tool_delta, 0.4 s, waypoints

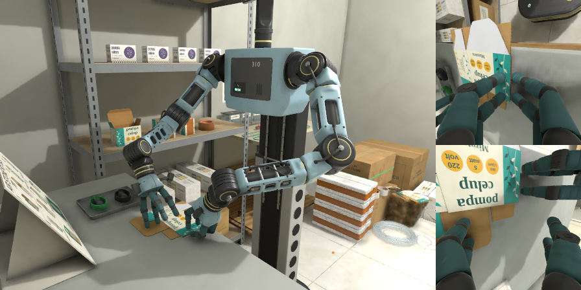R -168 457 781, 37 82 -43, 55 -57 -61, 112, tips 18 -65 131, 19 66 131, -19 66 131, -19 -65 131. L -63 486 779, -38 82 42, 55 57 -61, 8, tips 19 12 131, 19 -12 131, -19 -12 131, -19 11 131. Base. Camera 509, 0 28 96, 100 -1 0

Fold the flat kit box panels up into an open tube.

R501498502499500500500t501498500i500499500m500500500r500499500 L500492510t500499500i500500500m500500500r500500500 B500500500
